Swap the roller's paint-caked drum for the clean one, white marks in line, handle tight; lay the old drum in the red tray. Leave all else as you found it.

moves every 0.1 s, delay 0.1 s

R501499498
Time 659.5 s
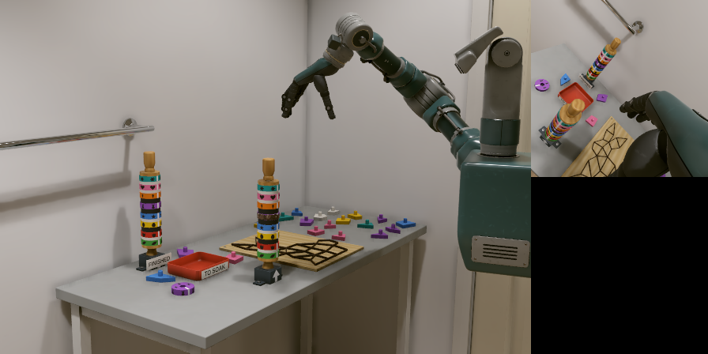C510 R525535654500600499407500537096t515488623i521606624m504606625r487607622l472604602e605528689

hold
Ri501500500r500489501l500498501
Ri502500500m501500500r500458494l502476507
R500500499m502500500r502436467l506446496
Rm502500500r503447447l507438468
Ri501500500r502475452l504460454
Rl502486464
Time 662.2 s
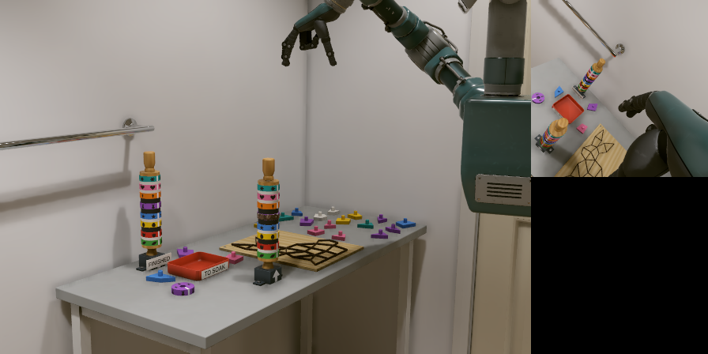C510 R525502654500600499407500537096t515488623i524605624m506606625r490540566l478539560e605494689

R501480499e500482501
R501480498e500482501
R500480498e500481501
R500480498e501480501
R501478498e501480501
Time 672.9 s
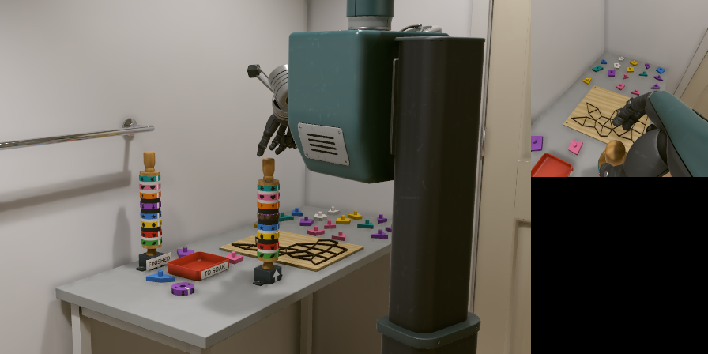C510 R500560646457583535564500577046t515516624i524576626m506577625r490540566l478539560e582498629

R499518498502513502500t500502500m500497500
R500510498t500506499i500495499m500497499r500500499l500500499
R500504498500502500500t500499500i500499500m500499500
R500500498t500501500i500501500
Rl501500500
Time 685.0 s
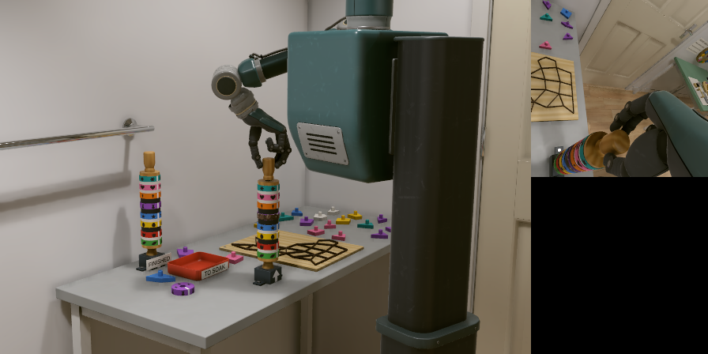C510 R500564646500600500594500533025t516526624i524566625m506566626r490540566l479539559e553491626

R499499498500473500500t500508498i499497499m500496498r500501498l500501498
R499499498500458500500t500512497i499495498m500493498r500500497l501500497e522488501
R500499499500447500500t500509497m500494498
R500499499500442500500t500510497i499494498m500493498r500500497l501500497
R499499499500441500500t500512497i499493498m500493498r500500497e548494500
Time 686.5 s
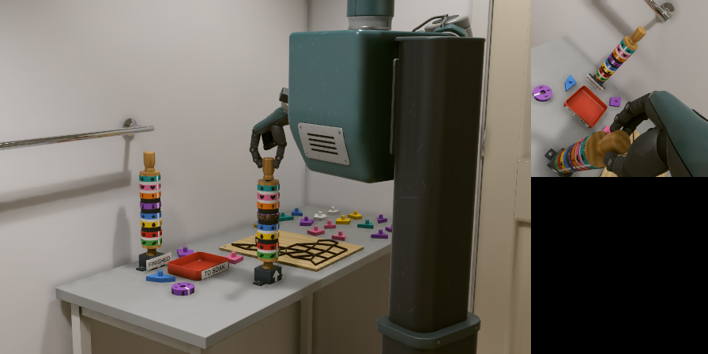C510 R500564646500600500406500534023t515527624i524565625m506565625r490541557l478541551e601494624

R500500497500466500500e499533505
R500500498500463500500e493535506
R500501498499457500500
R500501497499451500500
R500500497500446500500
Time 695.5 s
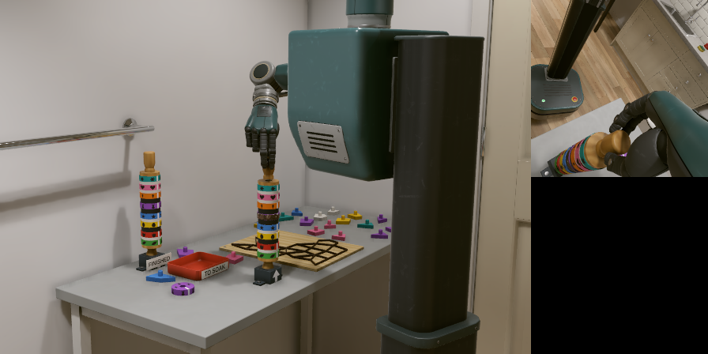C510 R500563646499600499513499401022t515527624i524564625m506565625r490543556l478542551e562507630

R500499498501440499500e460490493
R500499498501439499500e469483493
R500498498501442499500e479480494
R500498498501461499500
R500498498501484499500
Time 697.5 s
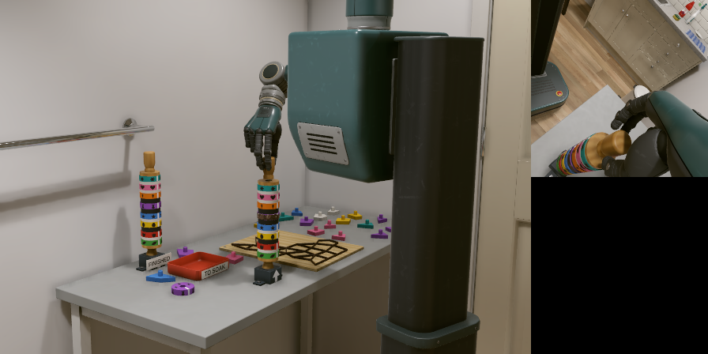C510 R500563646501600500446500416035t515522625i524572626m507571626r490541560l478541555e580504630

R500499498501557500500r500499505l500499502
R499499498502554501500l500500502e542487489
R499499498502548501500i500499500
R499499497502540501500
R499499498501534501500r500500501l501500501e511481493
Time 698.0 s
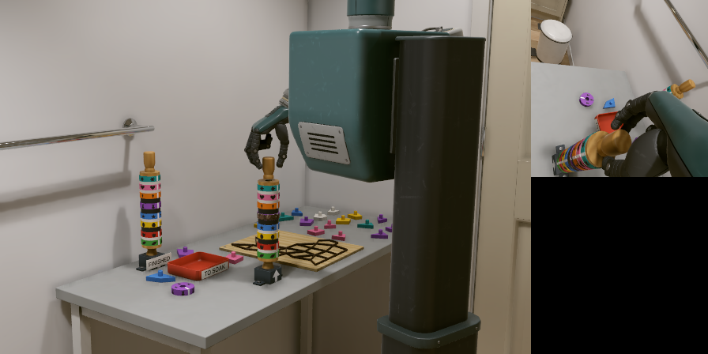C510 R500563646501600500400500498035t515522625i524571626m507571625r490540565l478540558e599497625

R499499498501533501500
R499499498501533500500e502484496
R499499497500532500500l500499501e502499499
R500499498500532500500e501511502
R500499499500534500500e500518504
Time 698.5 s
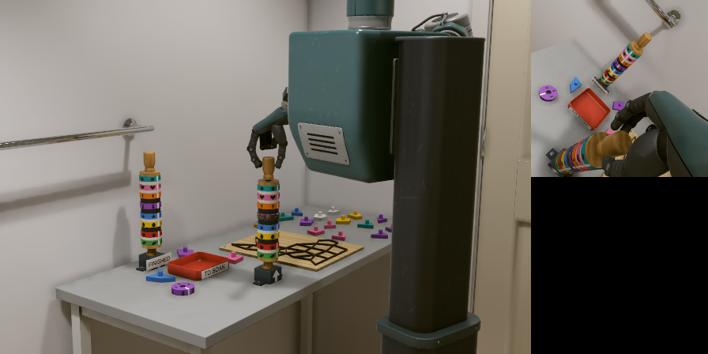C510 R500563646500600499413501549035t515522625i524571626m507571625r490540566l478539560e600492623

R499499499501541500500e490525508
R499499499501547500500
R498499499501553500500
R498499499501557500500
R499499499501560500500e445496508
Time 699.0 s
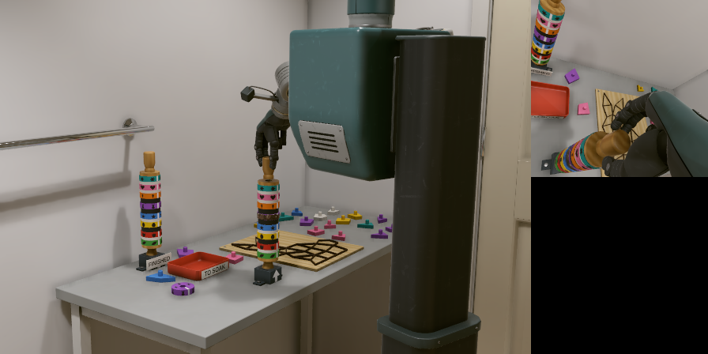C510 R500563646499600499482501598035t515522625i524571626m507571625r490540566l478539560e586498628

R500499499501560500500e443493504
R500499498501560499500
R500499498500560499500e447492497
R501500498499560499500e449479492
R500498498500559499500e455477489
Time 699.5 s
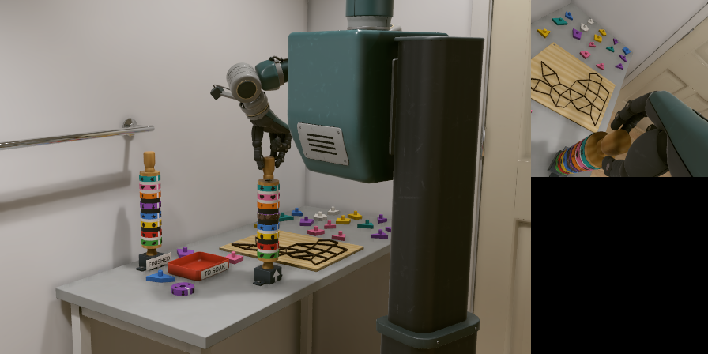C510 R500564646499600500579501561035t515522625i524571626m507571625r490540566l478539560e559493628

R499498498500541499500e471489492
R500498498500517500500
hold
hold
R500499499t500502500i500497500m500498500
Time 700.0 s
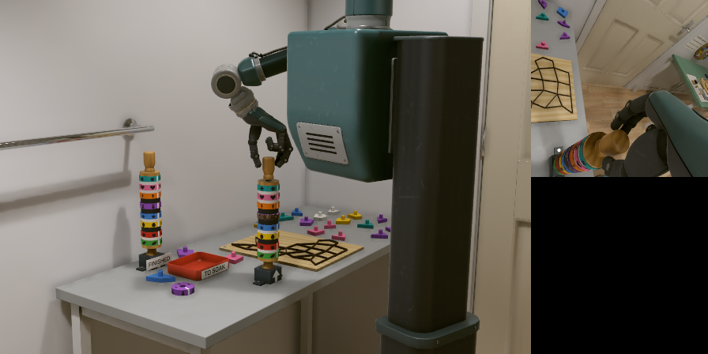C510 R500563646500600500596500529035t515522625i524571626m507571625r490540566l478539560e553490626

R500500499500499500500t500506500i500494500m500495500
R501500499500498500500i500494500m500495500
R501500499500497500500t500505500i500493500m500494500
R500499499500497500500t499500500i500493500m500494500
R500499498501494500500i499499500m500494500
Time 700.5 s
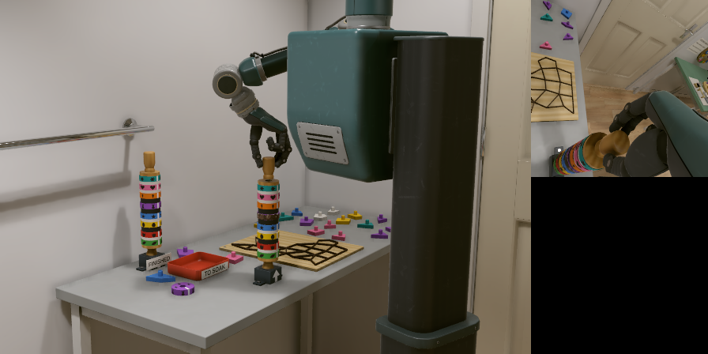C510 R500563646500600500595501532025t515525625i525564626m507565626r490540566l478539560e553490626

R500499498500485500500t500506499i499496499m500498499
R499499498500473500500t501513497i499494498m500497498r500501498l501501498e511492500
R499500498500458500500t501518495i499491497m499496497r500500497
R500499499500447500500t501514497i499492498l501501497e533488501
R500499499500442500500t501512497i498492497r500500497l501500497
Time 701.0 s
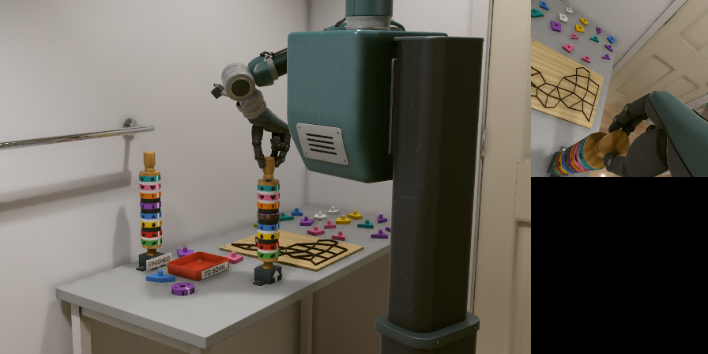C510 R500563646500600500560501580022t515527624i524564626m506564625r490540564l479540558e563485626

R500499498500440500500t501514496i498491497m500494498r500500497e548495500
R500499498500440500500t501516496i498490497r500500497l500500498
R499500498499441500500t501517496m500494498r500500497l500500498e559515498
R500500498499444500500i498489497l500500498
R500500498500447500500m500493497r500501497l500501498
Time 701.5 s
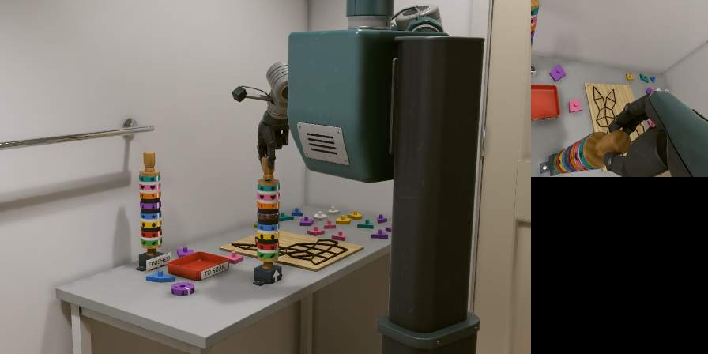C510 R500563646500600499458501591022t516528625i524565626m506564625r490540560l479540554e590488626

R500500498500453500500l500501498
R500500498499460501500e522505494
R500501498499465500500t500515495r500501498l500501498
R500501498499466500500
R500501498499467500500e509520501
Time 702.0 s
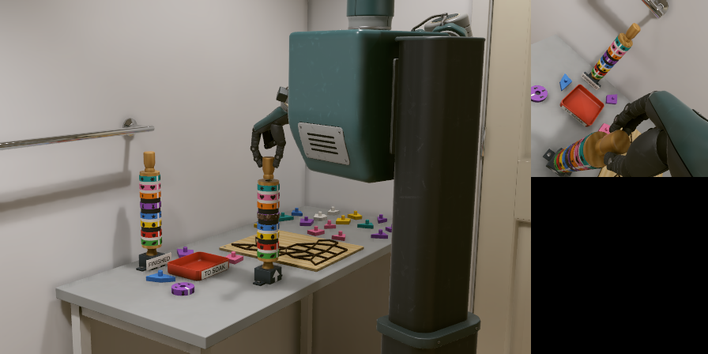C510 R500563646501600500408500538022t515528624i524565626m506564625r490541557l478541551e600491623

R501500498499467500500r499502499e507531503
R501500498499467500500
R501501498499464500500
R501501498499459500500
R501500498499455499500
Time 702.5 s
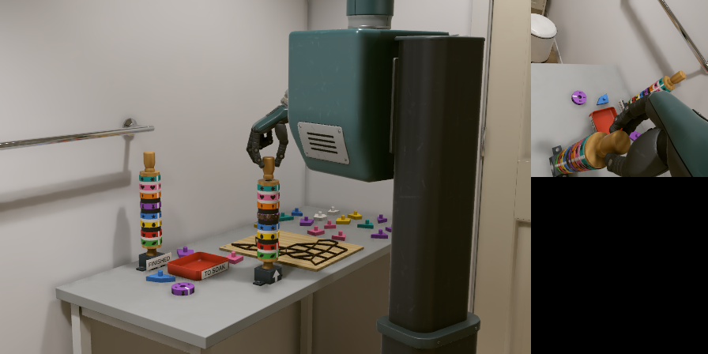C510 R500563646500600500403500475022t514527624i524564626m506564625r490543556l478542551e598503626

R501500498500449499500
R500500498500444500500e451510511
R500500498499441500500
R500500498500440499500e438503505
R500500498500440499500t503516496m500493498
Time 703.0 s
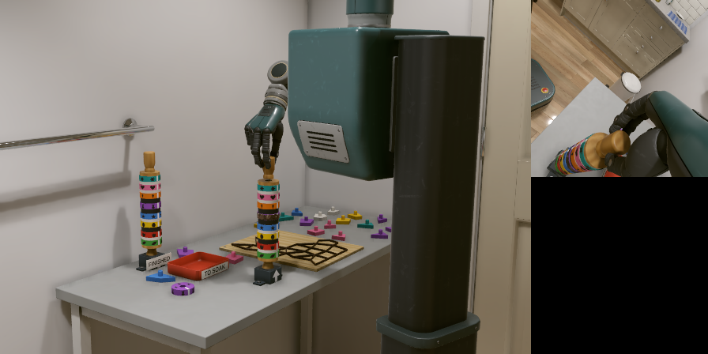C510 R500563646499600500470500405022t514527624i523564626m506564625r490543556l478542551e573508630

R500499499500440499500e444497496
R500499499500440499500
R500499498501440499500e460488493
R500499499500440499500e469481492
R500498499500442499500
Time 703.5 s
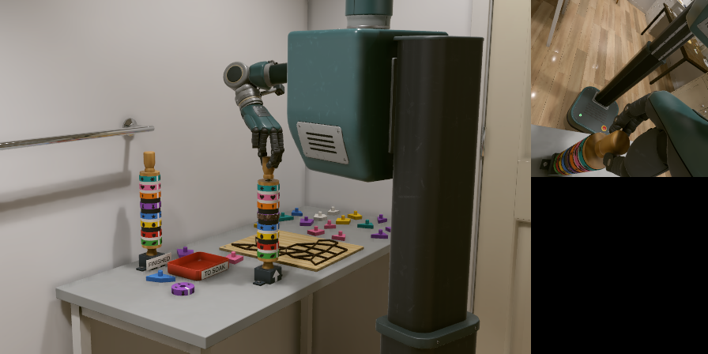C510 R500563646500600499571500429022t516527624i524564626m506563625r490543556l478542551e551503627

R500498499501461499500e490490497
R500499499501484500500
Rt499517496m500495498
hold
Rt499514496i499491497m500496498
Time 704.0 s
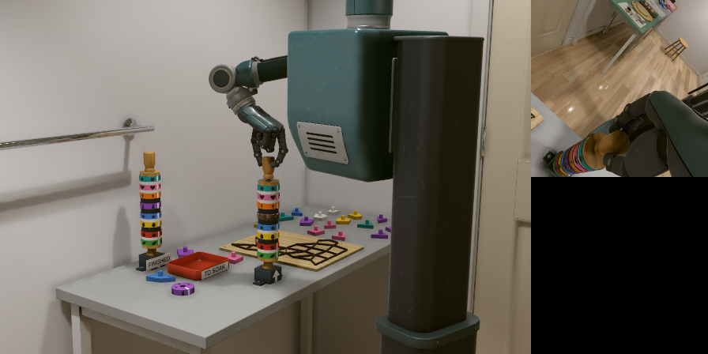C510 R500563646500600500591500458022t515527625i524564626m506564625r490543556l478542551e550500627

R500499498501502500500t501505499i500497499m500498499
R500499498501506500500t501499500i500501500m500499500
R500499498500516500500t501498500m500501500
R500499498500528500500t501498500i499502500m500501500e499505501
R500500499501541500500t501498500i499502500m500502500
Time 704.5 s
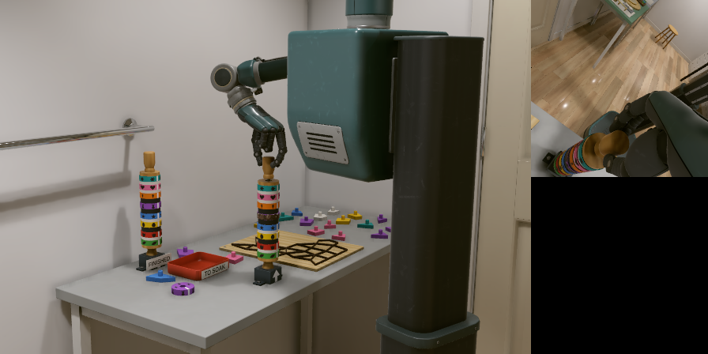C510 R500563646500600500573500432027t515524625i524566626m506566625r490543556l478542551e550501627

R500500499501551500500t501496500i500506500m500506500r500499501l500500501e516507504
R501500499500556500500t500497500i500507500r500498504l500499504
R501500498500557501500t499499500i500504500r500499503l500499503e538504506
R501500497501557501500i500501499r500499507l501498505
R501499497501557500500r500499505l500500503
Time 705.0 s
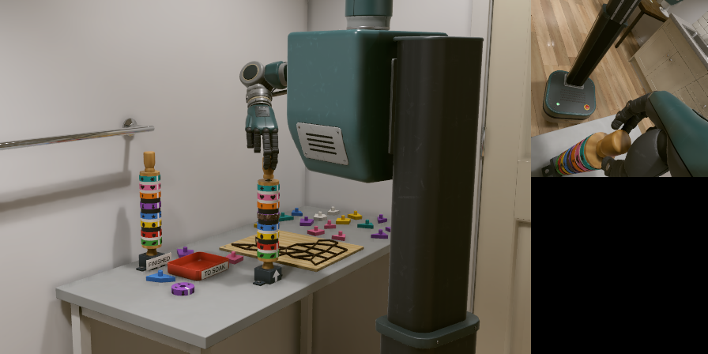C510 R500563646500600500491500400035t515522625i523572626m506571625r490541560l478540554e567503630

R500499498501557500500r500500504l500500503e554497498
R500500498501557501500r500500502l500500502
R500500498501557501500r500500502e552491491
R500500497501556501500
R499499497501550501500l501500501
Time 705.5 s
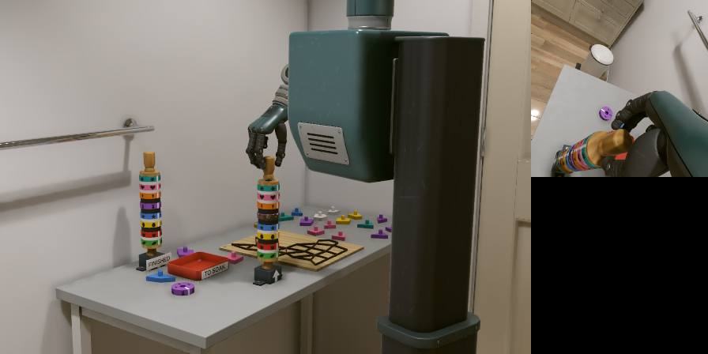C510 R500563647501600500409501458035t515522625i524572625m506571625r490541565l478540558e594500627

R499499497501542501500r500500501e520480491
R499499498501537500500
R499499498501535500500l500499501
R500500498501532500500
R500499498500530501500e500493498
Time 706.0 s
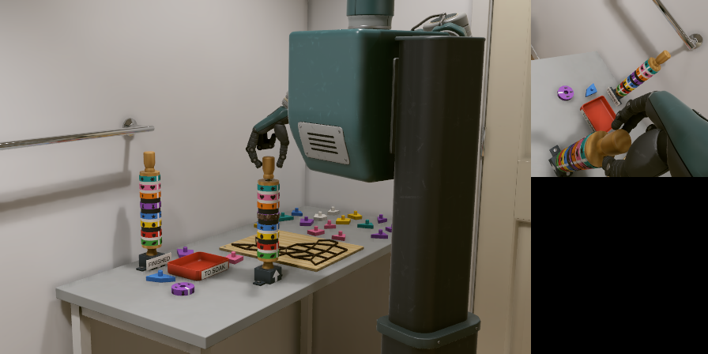C510 R500563646501600500405501530035t515522625i524572625m506571625r490541566l478539560e599488623

R499499498500531501500e501506501
R500499498501535500500l501500500e498516504
R500499499501539500500e495519506
R499499500501543500500e485514508
R499499499501550500500
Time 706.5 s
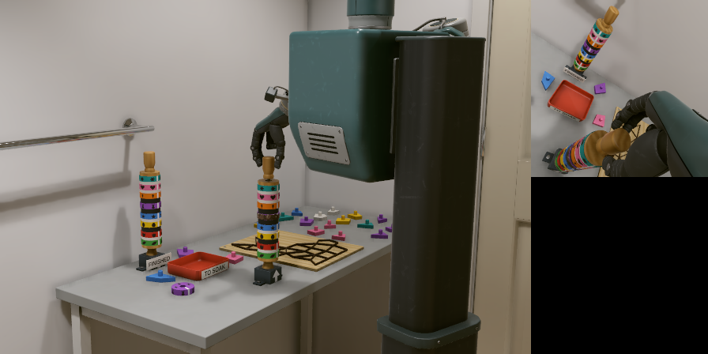C510 R501563646500600499439501579035t515522625i524572625m506571625r490541566l479539560e597494625

R498498498501555500500
R498498498501557500500e449495509
R499499499501557500500e447495506
R500500499500558499500e447494502
R501500498500558499500
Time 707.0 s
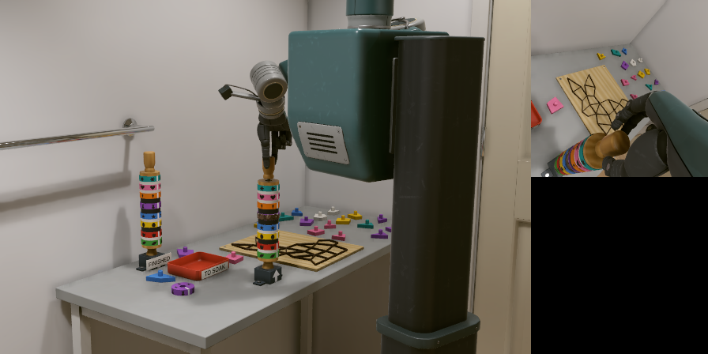C510 R500563647499600500546500589035t515522625i524572625m506571625r490541566l479539560e572492629

R501499498500558499500e454500497
R501500498500550499500e461493494
R499498498500529499500
R499499498500510500500
R501499498
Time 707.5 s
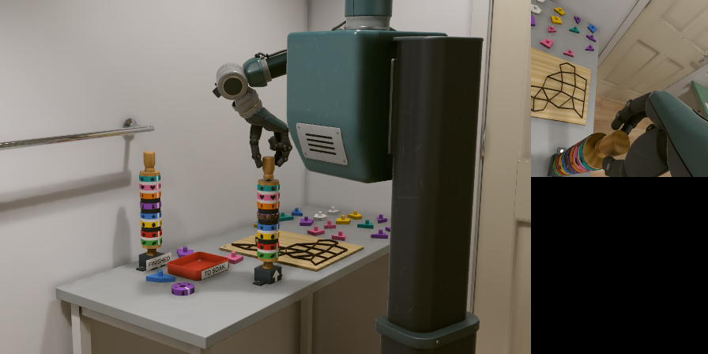C510 R500563646500600500587500550035t515522625i524572625m506571625r490541566l479539560e556491627

hold
Rt500505500i500497500m500496500
R498500499t500506500i500496500m500495500
R499500499500499500500t500506500i500496500m501495500
R500500499500498500500t500500499i500496500m501495500
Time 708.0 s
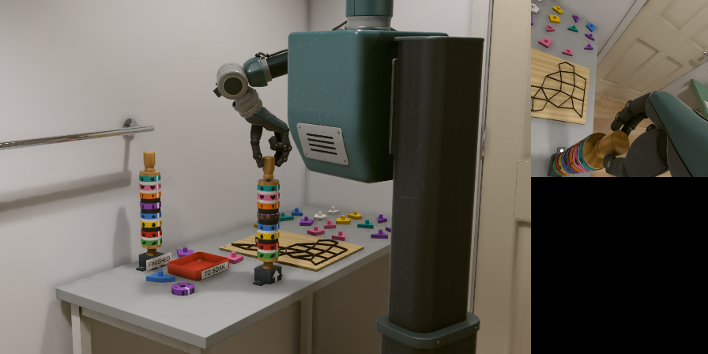C510 R500563646500600500586500550027t515526625i524568625m506567625r490541566l479539560e557491627

R501500499500497500500t500499500i500496500m500495500
R500500499500496500500i500496500m500500499
R499499498500493500500i500496500m500501500
R499499498500483500500i500495500e508494500
R499499498500470500500t500507498i500498499m500495499
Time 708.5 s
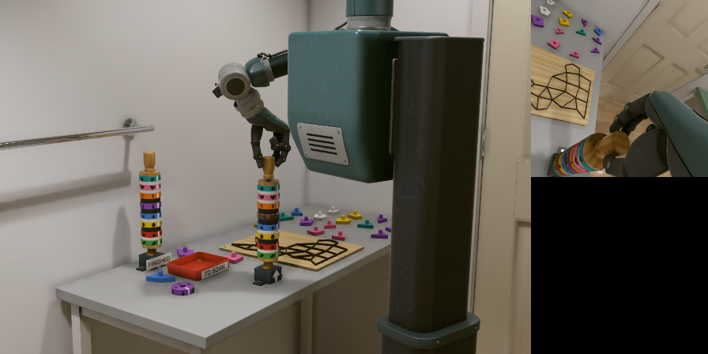C510 R500563647500600500578500562027t515524625i524565626m507566626r490541566l479539560e559490627

R500499498500456500500t501513497i499496498m500493498r500500497l500500498
R500499498500446500500t501518495i499493497m499491496e541493501
R500499498500442500500t500514497i499493498m499493498r500500497l501500497
R500499498500442500500t500515496i499492498m500492497r500500497l501501497e554500497
R500499498499441500500r500500497
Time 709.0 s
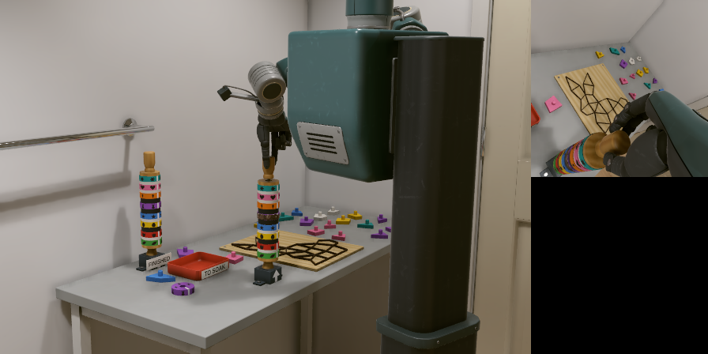C510 R500563646500600500496500600022t516527624i524564625m506564625r490540563l479539556e580487627

R500500498499443500500m500492497l500500498e552507492
R501500498500450501500t499514496r500500497l500500498
R501500498500455501500
R501500498499459500500r500501497l500501498
R501500498499464500500e513502496
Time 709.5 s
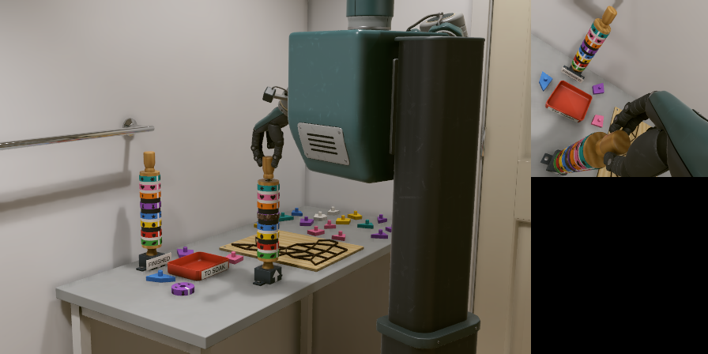C510 R500563646500600500415500552022t516528624i524565625m506565625r490541558l479540553e599491623

R500500498499467500500
R500500498499468500500r500501498l500501498e506520502
R500500499499467500500e505533504
R501501499499465500500t500510498i499495499m500493498e500537505
R501500498499463500500t500511497i499494498r499501499
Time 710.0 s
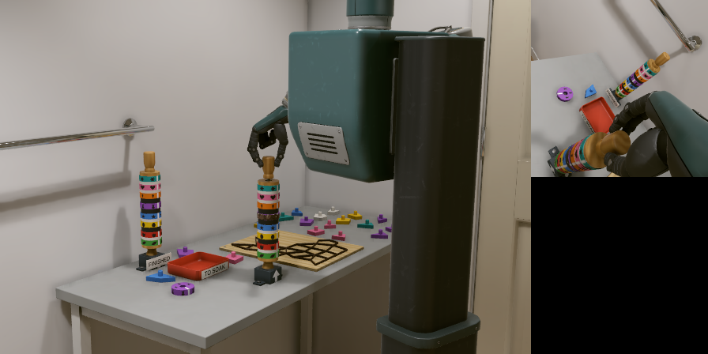C510 R500563646500600500400500494023t515527624i524564625m506565625r490542556l478541551e601501624

R501501499499458499500t500512497i499493498m500492497
R501501498499452499500t500514496i499492497m500491496
R501500498499447500500r500501500
R501500499499443500500m500491497e449507511
R500500499500441500500i498493498
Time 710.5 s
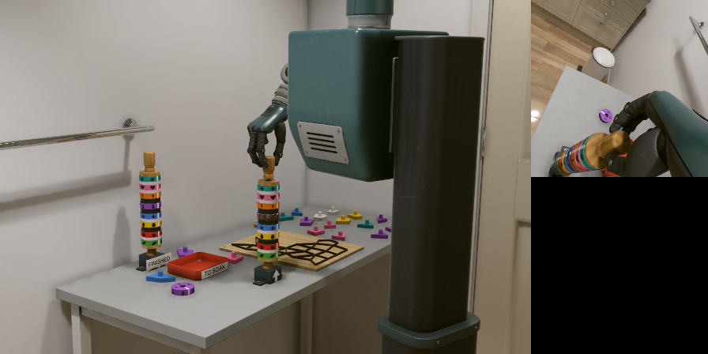C510 R500563646500600499437499423022t514527624i524564625m506565625r490543556l478541551e584508629

R500500498500441499500
R500499498500441499500e442499500
R500499499500441499500
R500499499500441499500
R500499498501441499500
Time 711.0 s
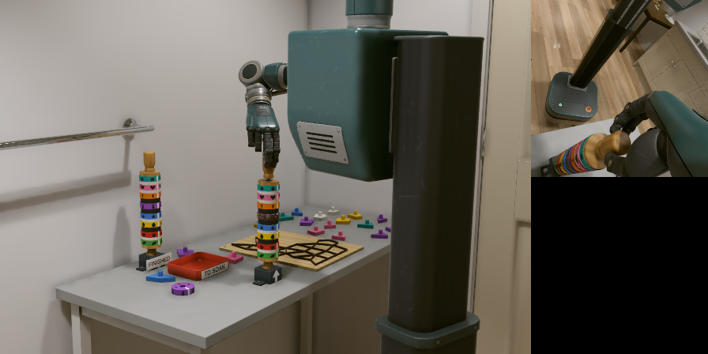C510 R500563646499600499548499412022t515527624i523564625m506564625r490543556l478541551e557509629

R500498498501452499500e473477494
R500497499501474499500
R500497499
Rt500510498i500495499m500494498
hold
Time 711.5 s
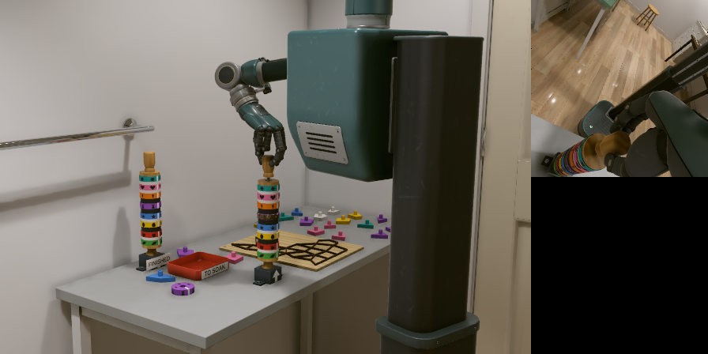C510 R500562646500600500574500433023t515527624i524564625m506564625r490543556l478541551e551502627

hold
Ri499496499
R500499498
hold
R501499498
hold
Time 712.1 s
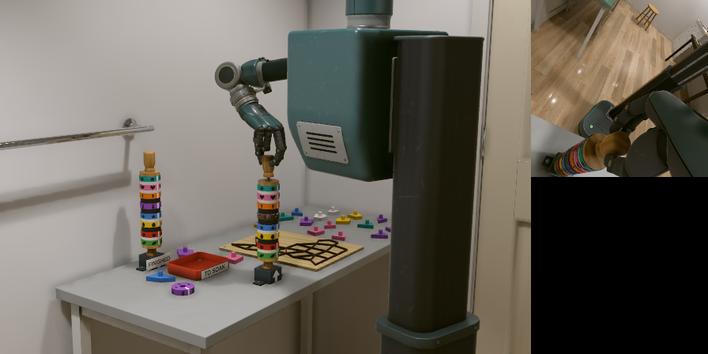C510 R500562646500600500574500433023t514526624i524564625m506564625r490543556l478541551e551502627

hold
R500494498500502500500e498496499
R500488498500506500500e498491499
R500482498500517500500e502492500
R500479498500529500500e509494501
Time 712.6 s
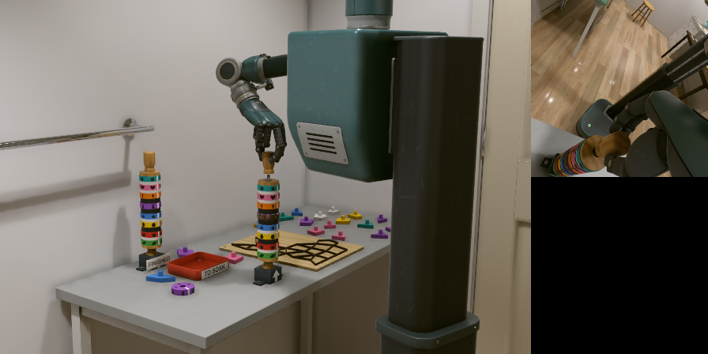C510 R500558646500600500566500425023t514526624i524564625m506564625r490543556l478541551e552499627

R500478498501536500500e514495503
R497479495501538500500e518495503
R490487486500539500500e521498503
R483496478500539500500t501511498e522500503
R477502472501540500500t501512497i499495499m500493497e525500502
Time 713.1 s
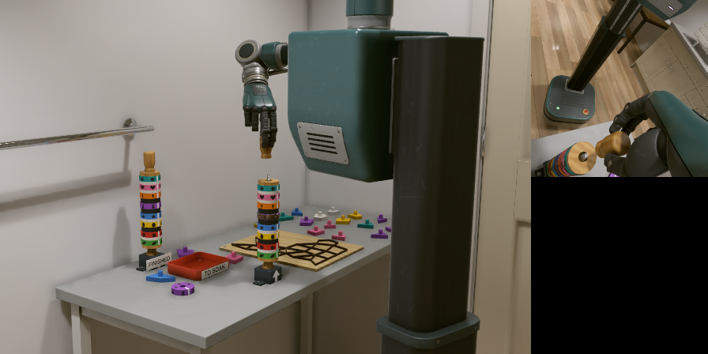C510 R496550642501600500502500400023t514526624i524564625m506564625r490543556l478541551e563497629

R474505469501540501500t502514497m500492497e527499501
R474506467500541501500t502515496i499493498m500491496e525499501
R474506467500541501500e525495499
R474506468501541501500t501515496e519491498
R474507468501541501500e513486497
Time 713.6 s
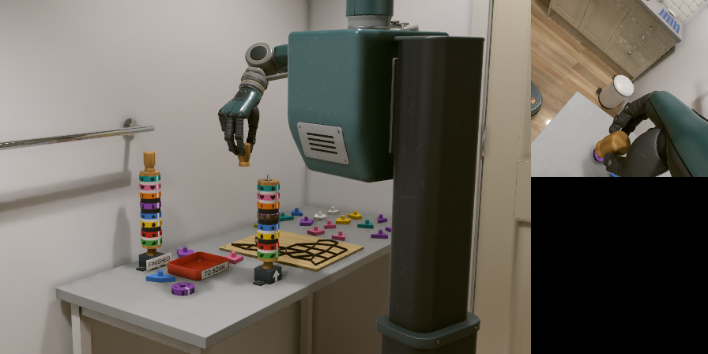C510 R482554624501600500428501431022t515526624i524563625m507564625r490543556l478541551e575494629

R474510468501540501500e504481496
R475515469501538501500e492474494
R478522473501533501500e479468491
R481527477501527501500e465461486
R487526483501520501500
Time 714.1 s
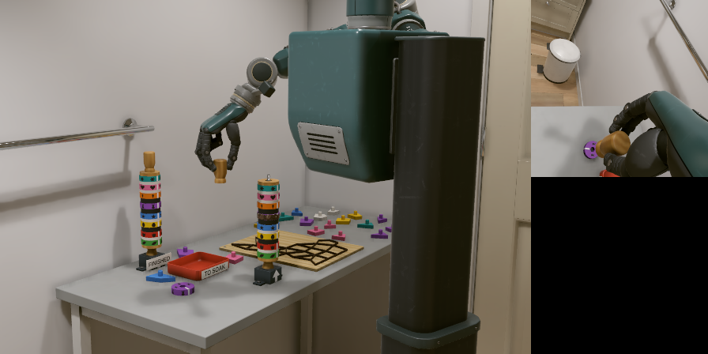C510 R471563612500600499402500480022t515526624i524563625m507564625r490543556l478541551e567478624

R493520489501512500500
R496516493500507500500
R498515495500506500500t500511498i499496499m499494498e471483485
R498515495500506500500e478493491
R497514493500505500500e493511504
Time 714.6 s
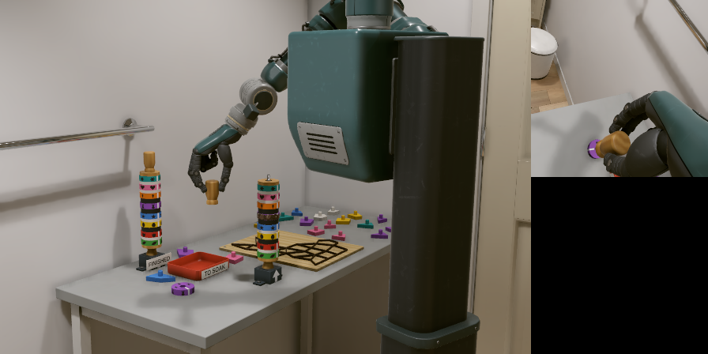C510 R469572608500600499400500496023t515526625i524563625m506564625r490543556l478541551e551467616

R497516494500505500500t501511497m500494498e506529517
R495526493501508500500
R493541491501511501500e511577528
R491551490501513501500e504584521
R491553490501514501500t501512497m500493497e496572510
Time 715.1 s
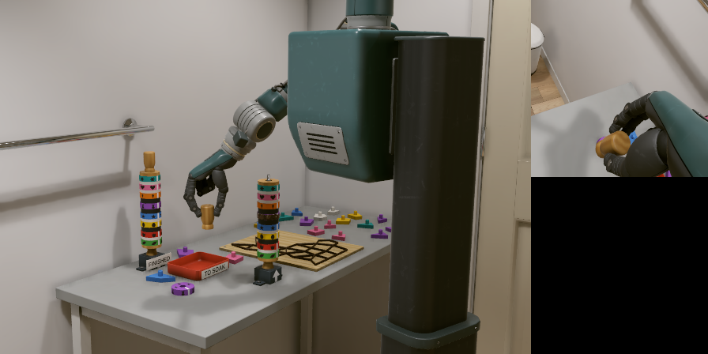C510 R465592604500600499401500515023t515526624i524564625m506564625r490543556l478541551e555496627

R491552488501514501500t501514496i499494498
R491553487501514500500t501515496m500492497
R493551489500512500500
R494548491500509500500e488544490
R497541494501506501500e490534490
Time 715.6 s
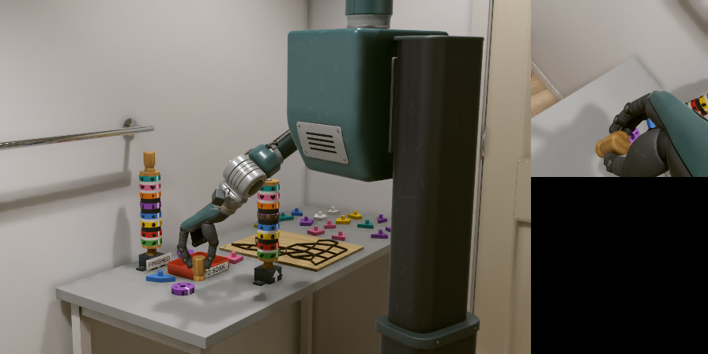C510 R462617600500600499406501534022t515527624i524564625m506564625r490543556l478541551e548526625

R498534496501503501500
R500524498
R500514498500500500500t500510498i499496499m500494498
R500506499
hold
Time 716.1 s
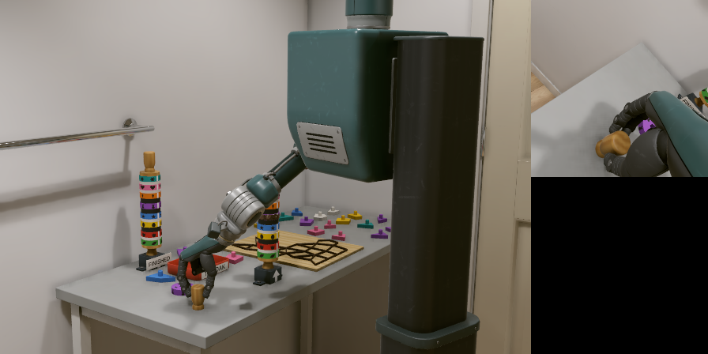C510 R461628599500600499407500537023t515526624i524564625m506564625r490543556l478541551e547535622

Rt500512497m500493497
Rt501514496i499495498
hold
R500500499t500506499i499498500m500497499
R500499499t500499500i500500501m500500501
Rt500498500i500501500m500501500
Rt500498500i500502500m500502500
Rt500498500i500503500m500502500
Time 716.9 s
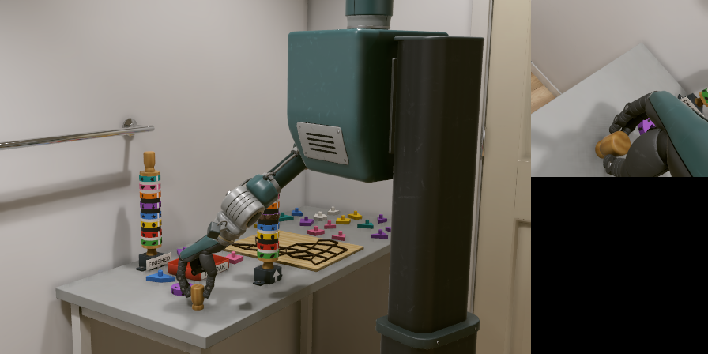C510 R461628599500600499407500537027t515524624i524566625m506566625r490543556l478541551e547535622

Rt500496500i500504500m500504500
R500494499t500492500i500510500m500510500r500498503l500500503
R500487499t500487500i500515500m500515500r500499503l500499503
R500475499t500484500i500518500m500518500r500498506l501498506
R500464499i500514500m500514500r500499504l501499504e503473508
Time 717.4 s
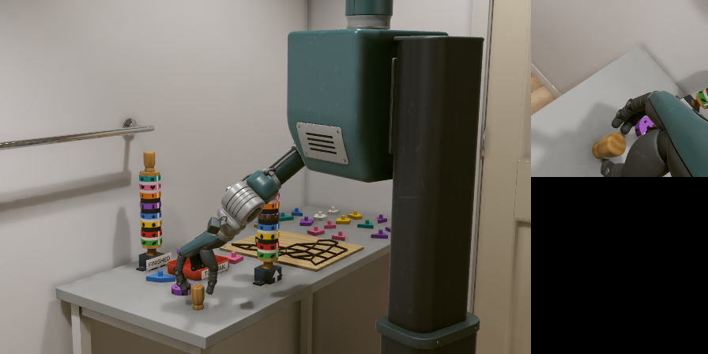C510 R461621599500600499407500537060t515509624i524584626m507583625r490541561l478540555e548531623

R504456504499500500500l500500503e508466510
R511455512498501501500r500500502l500500502e520463512
R517457520497502502500r500500502
R521459525496502502500i500501500r500500502
R523459527495502502500r500500502l501500501
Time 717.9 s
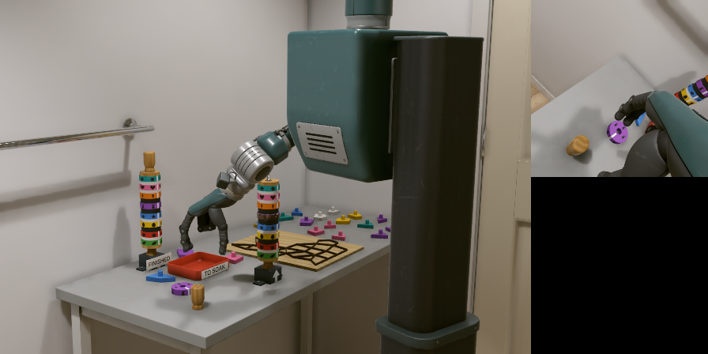C510 R468600607497600496408499539069t515504624i524589625m507589625r490541564l478540558e560513629

R524459527495502502500r500500502
R524460527495502502500l501500501e540465500
R524460527495502503500r500499501e537465496
R523460527495503503500e540475494
R524460527496503502500e541483492
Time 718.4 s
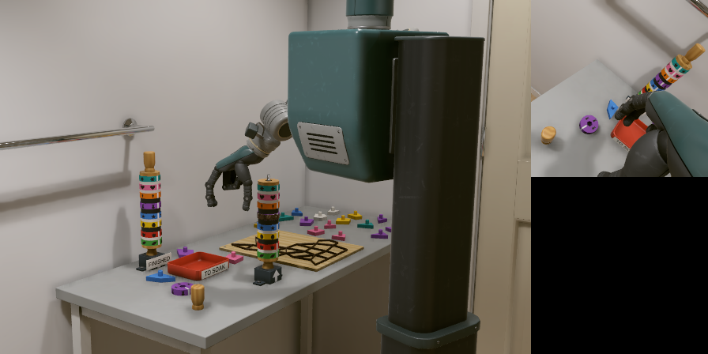C510 R480578622491599487410498543070t515504624i524589626m507589625r490540566l479540559e582497629

R525462529496502502500e538488491
R526465530495502503500e539490489
R528470532494503503500
R530476534494503503500
R528484531495502503500
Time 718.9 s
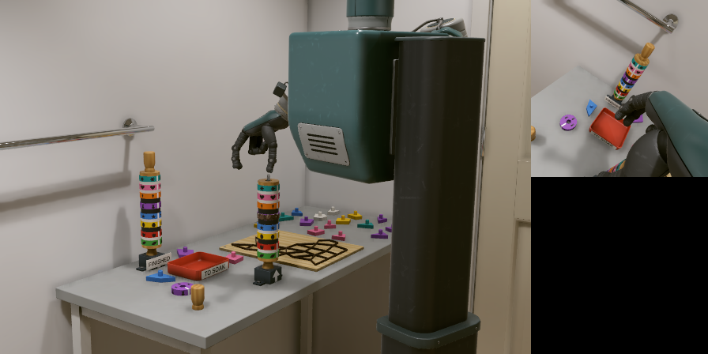C510 R494561640485596478412497548070t515504624i524589626m507589625r490540566l479540559e602494623

R523494525496502503500
R514508515497501502500
R506523506e501509501
R501535500e494509504
R500540498
